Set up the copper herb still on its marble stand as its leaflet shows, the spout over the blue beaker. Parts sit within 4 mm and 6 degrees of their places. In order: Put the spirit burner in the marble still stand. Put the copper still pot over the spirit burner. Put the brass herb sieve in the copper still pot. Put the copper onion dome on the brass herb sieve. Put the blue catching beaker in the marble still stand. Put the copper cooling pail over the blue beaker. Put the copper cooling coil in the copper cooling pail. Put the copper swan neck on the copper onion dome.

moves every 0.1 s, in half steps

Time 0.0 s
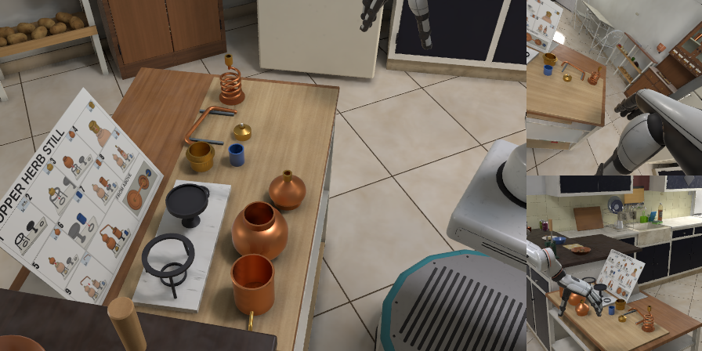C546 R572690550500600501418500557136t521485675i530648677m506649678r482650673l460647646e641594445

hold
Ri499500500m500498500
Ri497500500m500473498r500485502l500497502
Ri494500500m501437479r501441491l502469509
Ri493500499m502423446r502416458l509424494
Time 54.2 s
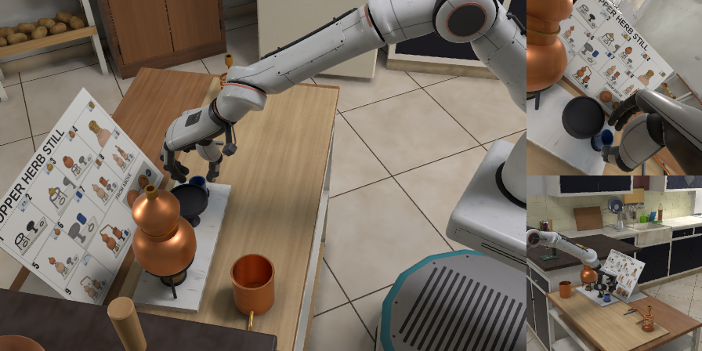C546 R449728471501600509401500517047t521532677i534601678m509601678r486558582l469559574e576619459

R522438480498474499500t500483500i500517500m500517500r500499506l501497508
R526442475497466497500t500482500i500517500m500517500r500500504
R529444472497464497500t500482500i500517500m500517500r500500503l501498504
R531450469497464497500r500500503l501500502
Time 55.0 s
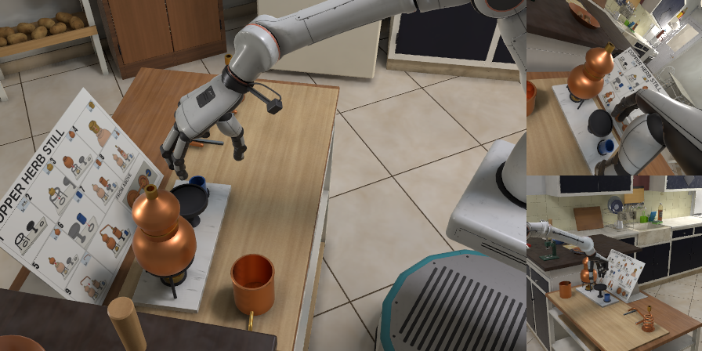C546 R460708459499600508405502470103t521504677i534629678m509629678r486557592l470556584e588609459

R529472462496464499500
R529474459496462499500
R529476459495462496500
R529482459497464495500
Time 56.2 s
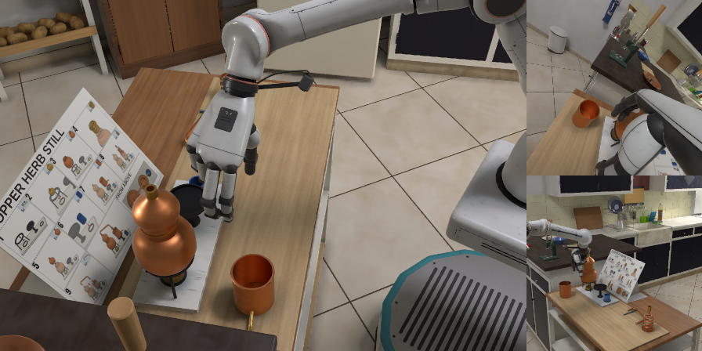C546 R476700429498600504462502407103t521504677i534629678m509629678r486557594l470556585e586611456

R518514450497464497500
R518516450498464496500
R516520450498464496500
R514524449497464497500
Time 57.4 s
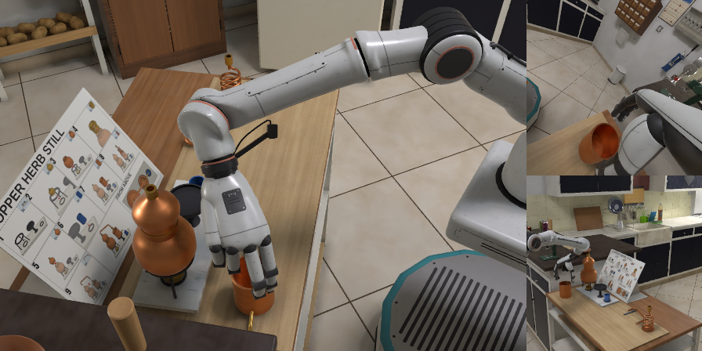C546 R482720402500600500533500406103t521504677i534629678m509629678r486557594l470556585e566631445

hold
hold
hold
R502504501499500502500t500504500i500496500m500495500
R502514501
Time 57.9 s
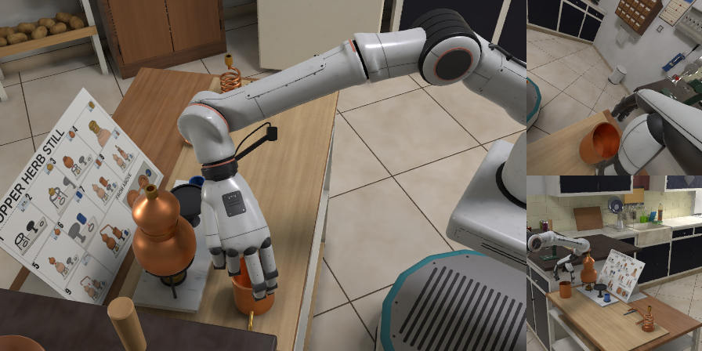C546 R482721402500600500533500406102t521505677i534628678m509628678r486557594l470556585e566631445

R503528503t500504500i500495500m500495500
R504534501t500504500i500495500m500495500
R504530501t500504500i500495500m500495500
R503520500t500504500i500495500m500495500
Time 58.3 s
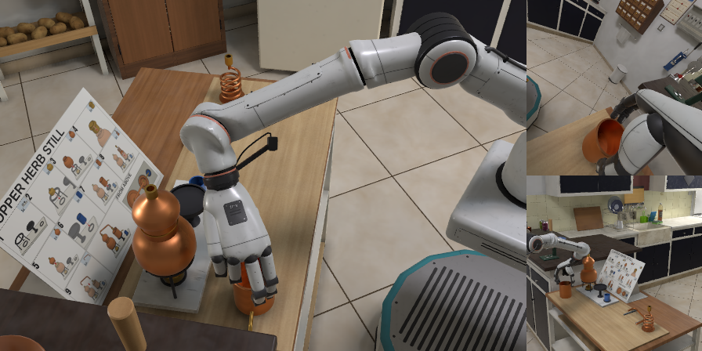C546 R482727402500600500533500406089t521510677i534621678m509621678r486557594l470556585e564633445

Rt500504500i500495500m500495500
R502500501t500504500i500495500m500495500
Rt500504500i500495500m500495500
Rt500504500i500495500m500499500
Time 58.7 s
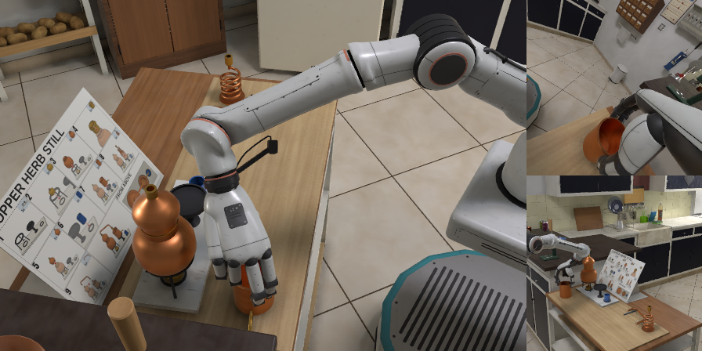C546 R482729402500600500533500406080t521514677i534615678m509615678r486557594l470556585e564633445

R503498500t500500499i500499500
Rt500507500i500497500m500497500r500500498l500500498
Rt501514499i499494499m500493498r500500496l501500496
Rt501520499i499491499m500491498r500500496
Rr500500496l501501496
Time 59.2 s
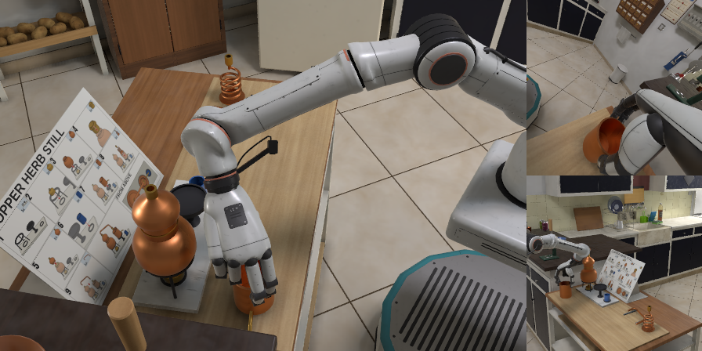C546 R482729402500600500533500406076t521516677i534614678m509614678r486557590l470556582e564633445

Rt501520498i499490499m500490498r500500496l501501496
R503494500r500500496
R503484500r500501496l500501497
R502470501499502502500r500501496l500501497
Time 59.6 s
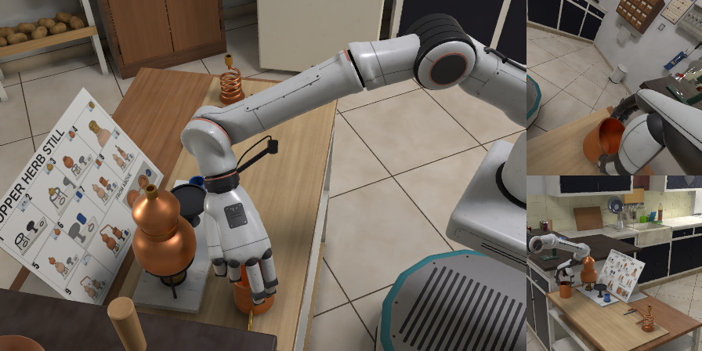C546 R482728402500600500533500406076t521516677i534614678m509614678r486557585l470557577e564633445

R502460504499510502500
R505454507500520500500r499501497l500501497
R504448511500528500500
R503446515500534500500r499502498l500501498
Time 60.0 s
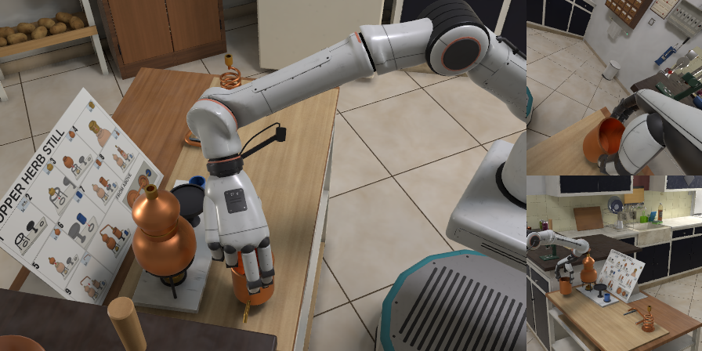C546 R482721403499600500523500403076t521516677i534614678m509614678r486558582l470558574e570626446

R503450518500538500500
R503454521500536500500
R502456523500536500500r500502498
R502456523499536502500
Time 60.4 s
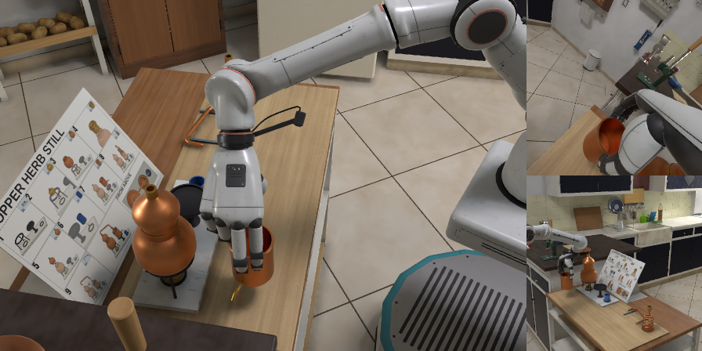C546 R482710408500600500492500400076t521516677i534614678m509614678r486560580l469559573e579616449

R502458523499536502500
R502460525502536501500
R502464525502536501500
R501464524500536500500
